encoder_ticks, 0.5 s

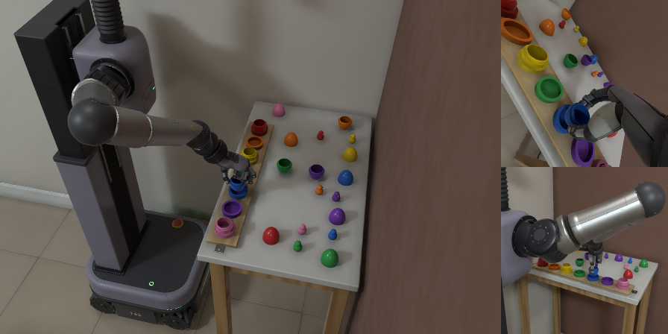R joints 142 54 18 138 -136 -38 85, 412 -144 880, 0 0 -100, 97 25 0, 36, tips 12 15 104, 20 63 105, 6 63 105, -8 36 47. Torso joints 739. Base. Camera 646 -999 1796, -16 70 -70, 97 23 0
3667,2666,2257,3621,497,1611,3017,36,12,15,104,20,63,105,6,63,105,-8,36,47,739,0,0,2048

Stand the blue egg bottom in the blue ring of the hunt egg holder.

3612,2671,2275,3609,447,1603,3041,21,13,26,102,19,58,104,5,57,104,-8,35,48,739,0,0,2048
